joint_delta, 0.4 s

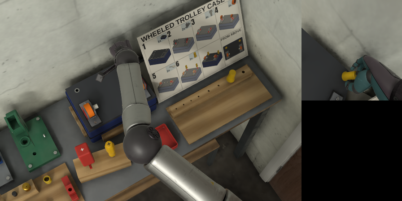R joints -45 69 -48 62 -128 -28 152, 738 239 913, 9 -23 -97, 94 35 1, 24, tips 15 20 124, 15 74 125, 6 43 73, -10 41 63, -22 40 58. Torso joints 712. Base. Camera -82 262 2330, 42 -6 -91, -17 -99 -1

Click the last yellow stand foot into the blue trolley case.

R494482486503495480502501t500500500i500500500m500500500r500499502l500500501 B500500500
